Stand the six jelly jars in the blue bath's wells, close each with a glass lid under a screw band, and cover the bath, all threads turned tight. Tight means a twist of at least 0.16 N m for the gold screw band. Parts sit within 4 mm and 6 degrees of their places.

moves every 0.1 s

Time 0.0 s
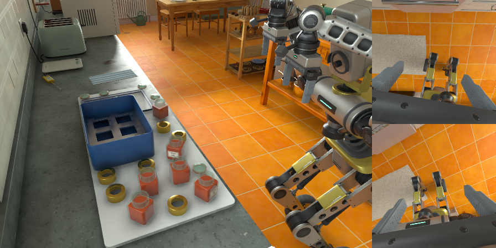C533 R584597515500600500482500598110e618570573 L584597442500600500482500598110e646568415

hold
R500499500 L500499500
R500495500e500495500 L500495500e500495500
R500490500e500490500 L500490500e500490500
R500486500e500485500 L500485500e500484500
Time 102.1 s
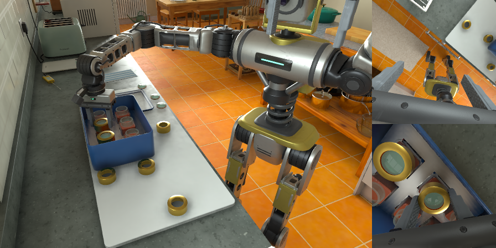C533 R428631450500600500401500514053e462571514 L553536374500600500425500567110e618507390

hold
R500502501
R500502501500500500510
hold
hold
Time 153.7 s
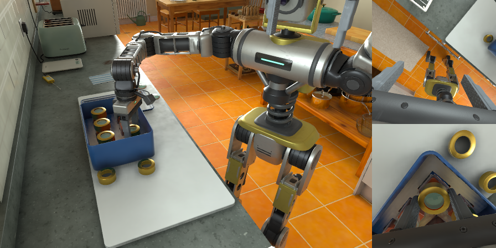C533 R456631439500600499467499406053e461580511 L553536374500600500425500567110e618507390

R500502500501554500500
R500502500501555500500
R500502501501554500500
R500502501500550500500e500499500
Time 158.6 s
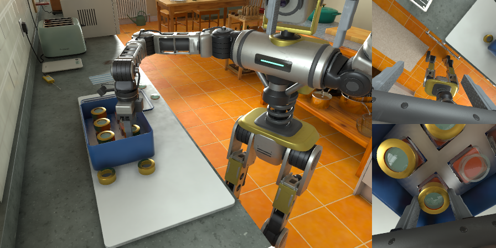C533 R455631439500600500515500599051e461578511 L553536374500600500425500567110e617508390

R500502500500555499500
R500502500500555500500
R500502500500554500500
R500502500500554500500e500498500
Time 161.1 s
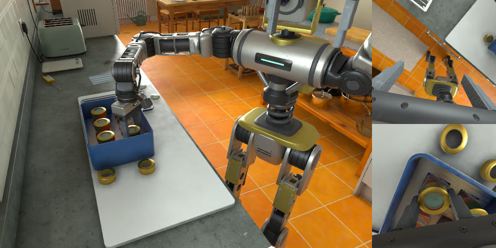C533 R456632439499600500457499410052e461580511 L553536374500600500425500567110e618507390

hold
hold
hold
R500500500500500500511
hold
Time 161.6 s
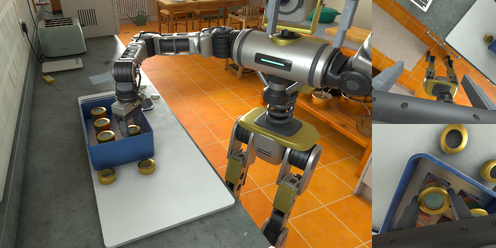C533 R456632439499600500457499410052e461580511 L553536374500600500425500567110e618507390

hold
hold
R500497500500501500500
R500488500500502500500
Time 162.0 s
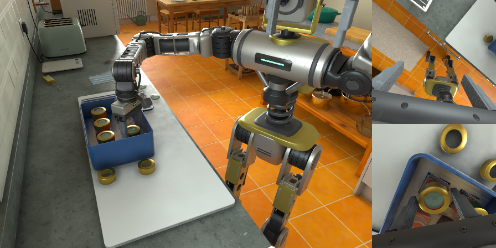C533 R456631439499600500456499410063e461580511 L553536374500600500425500567110e618507390

R500476504500499500500
R501464513500492500500
R502463526500487500500
R504475540500483499500
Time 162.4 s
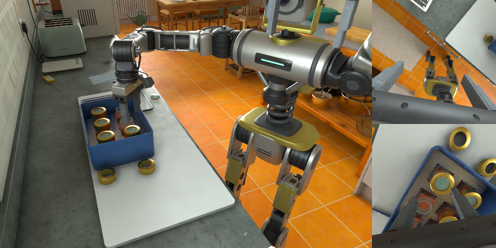C533 R456617446499600499468499405063e462576515 L553536374500600500425500567110e618507390

R505490550500481499500
R505502554500481500500
R505509554500482500500
R505511553501481500500
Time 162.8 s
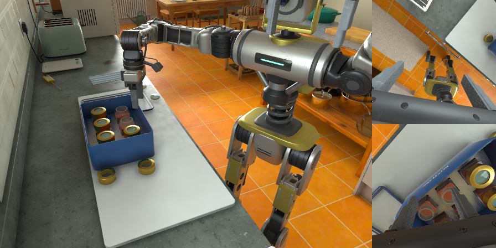C533 R458618469499600499495499400063e471574537 L553536374500600500425500567110e618507390

R505512554501481500500
R505512554500481499500
R505511554500481499500e543493539
R505511553501481500500
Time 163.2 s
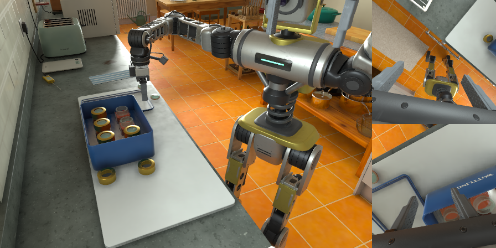C533 R460622489500600499519499402063e488571556 L553536374500600500425500567110e618507390

R505512553500481500500
R505512554500481500500
R505512553500481500500e548494521
R505512553501481500500e544499516
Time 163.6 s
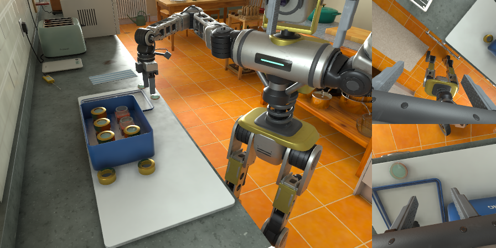C533 R462628514500600499548499412063e508568567 L553536374500600500425500567110e618507390

R505514552501481500500
R504516549500480500500
R504518541500481500500
R503519528501485500500
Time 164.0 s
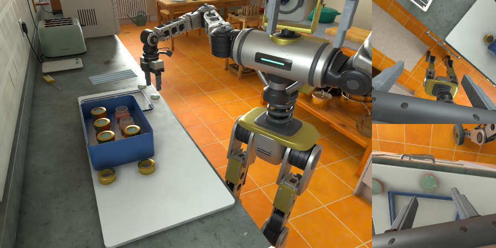C533 R464635533500600499570499428063e524567571 L553536374500600500425500567110e618507390

R501517515501489500500
R500509506
hold
hold
hold
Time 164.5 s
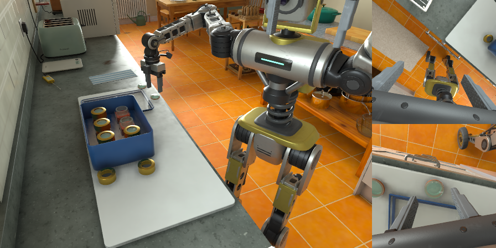C533 R464639536500600500574500433063e525567571 L553536374500600500425500567110e618507390

hold
R500511499500500500491e500505501
R500520499e498507501
R499521499
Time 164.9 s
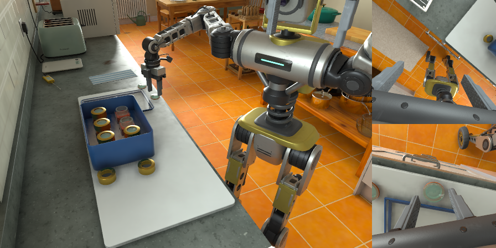C533 R464643536500600500575500433054e524569571 L553536374500600500425500567110e618507390

R500515500
R500510500
R500506500500500501500
hold
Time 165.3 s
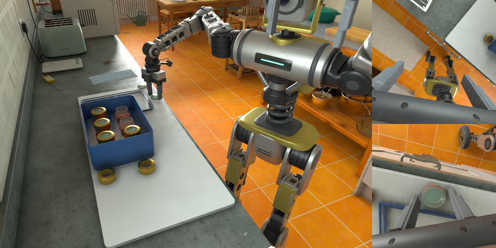C533 R464648536500600500575500433054e523569571 L553536374500600500425500567110e618507390

R500501500
hold
hold
R500500500500500500460
R500500500500500500460
R500500500500500500460
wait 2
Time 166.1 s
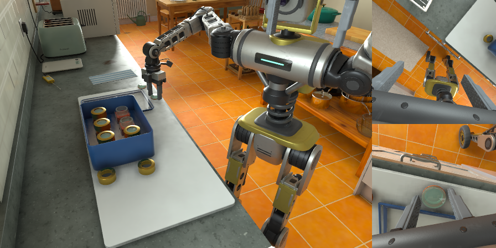C533 R464648536500600500575500433042e523569571 L553536374500600500425500567110e618507390

R500500500500500500460
R500500500500500500490
R500500500500500500490
R500494500500500500490
R500484499
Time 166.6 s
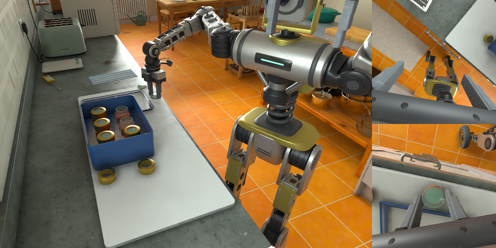C533 R464646536500600500575500433042e523569571 L553536374500600500425500567110e618507390

R499472494500496500500e503497500
R497461487500490500500e500498500
R495457478500485500500
R494461470500482499500
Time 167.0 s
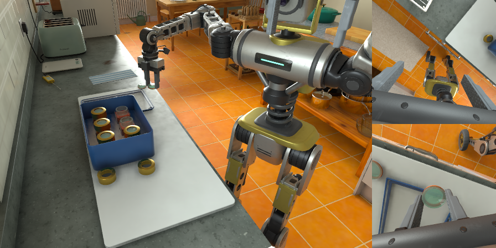C533 R463630529499600500584500446042e523568571 L553536374500600500425500567110e618507390

R492469462500481499500
R490476457500481500500
R490482454500481500500e457506486
R490486452500480500500
